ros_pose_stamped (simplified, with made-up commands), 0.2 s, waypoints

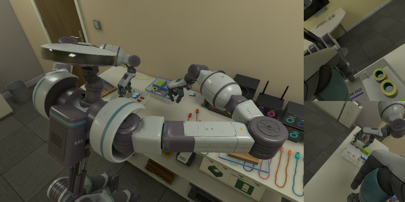R 551 -158 204, 1 0 -100, 0 100 0, 2, tips 21 42 153, 24 74 155, 9 54 93. L 536 251 94, -1 0 -100, 100 0 -1, 37, tips 21 -18 153, 21 -97 155, 9 -55 79. Base. Camera -226 -562 943, 61 46 -65, 57 -82 -5
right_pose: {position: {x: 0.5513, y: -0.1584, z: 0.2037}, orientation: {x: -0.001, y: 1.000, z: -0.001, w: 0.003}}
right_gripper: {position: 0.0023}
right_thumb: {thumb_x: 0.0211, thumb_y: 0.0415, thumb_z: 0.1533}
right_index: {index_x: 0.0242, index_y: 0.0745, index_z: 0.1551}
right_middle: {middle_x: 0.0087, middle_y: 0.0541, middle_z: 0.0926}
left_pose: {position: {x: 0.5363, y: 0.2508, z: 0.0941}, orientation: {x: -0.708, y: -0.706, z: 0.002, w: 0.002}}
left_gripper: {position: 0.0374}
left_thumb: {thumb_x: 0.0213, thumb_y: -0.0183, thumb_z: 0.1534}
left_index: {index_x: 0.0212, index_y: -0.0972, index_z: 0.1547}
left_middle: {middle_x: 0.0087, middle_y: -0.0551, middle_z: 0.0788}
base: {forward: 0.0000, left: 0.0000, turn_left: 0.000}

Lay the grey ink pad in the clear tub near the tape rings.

right_pose: {position: {x: 0.5509, y: -0.1575, z: 0.2043}, orientation: {x: 0.004, y: 1.000, z: -0.002, w: 0.002}}
right_gripper: {position: 0.0024}
right_thumb: {thumb_x: 0.0212, thumb_y: 0.0413, thumb_z: 0.1533}
right_middle: {middle_x: 0.0087, middle_y: 0.0541, middle_z: 0.0928}
left_pose: {position: {x: 0.5353, y: 0.2506, z: 0.0639}, orientation: {x: -0.704, y: -0.710, z: 0.001, w: 0.004}}
left_gripper: {position: 0.0220}
left_thumb: {thumb_x: 0.0218, thumb_y: -0.0284, thumb_z: 0.1525}
left_index: {index_x: 0.0229, index_y: -0.0874, index_z: 0.1540}
left_middle: {middle_x: 0.0088, middle_y: -0.0551, middle_z: 0.0787}
base: {forward: -0.0001, left: 0.0001, turn_left: 0.000}
